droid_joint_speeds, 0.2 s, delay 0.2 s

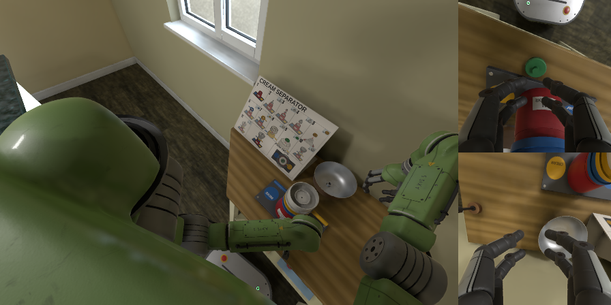R joints 2 16 60 32 127 138 37, 601 -218 989, 0 0 -100, 4 100 0, 33, tips 19 -24 147, 18 24 147, -18 24 147, -18 -24 147. L joints -51 -30 56 71 23 -109 2, 350 -52 826, 24 3 -97, -12 99 0, 24, tips 19 20 147, 18 -20 147, -18 -20 146, -18 20 147. Torso joints 763. Base. Camera 90 42 1598, 44 34 -83, 61 -79 0

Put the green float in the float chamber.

[0.00, 0.00, 0.00, 0.00, 0.00, 0.00, 0.00, 0.74, 0.000, 0.000, 0.000, 0.000, 0.000, 0.000, 0.000, 0.000, 0.000, 0.000, 0.000, 0.000, 0.01, 0.08, -0.16, -0.09, -0.11, 0.23, -0.09, 0.81, 0.000, 0.000, 0.000, 0.000, 0.000, 0.000, 0.000, 0.000, 0.000, 0.000, 0.000, 0.000, 0.000, 0.000, 0.000, 0.00]
